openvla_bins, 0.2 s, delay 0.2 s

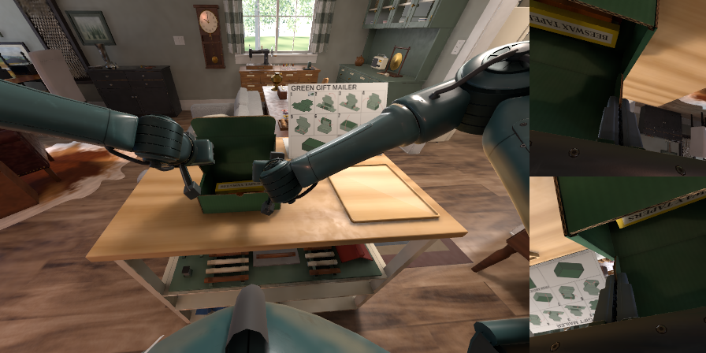R 27 -31 517, -1 -20 98, -100 -3 -2, 2. L -178 -41 480, -8 7 99, -99 10 -8, 2. Base. Camera 1283, 0 -77 -64

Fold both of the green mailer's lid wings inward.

128 128 128 130 128 127 0 128 129 128 131 128 129 0 128 128 128
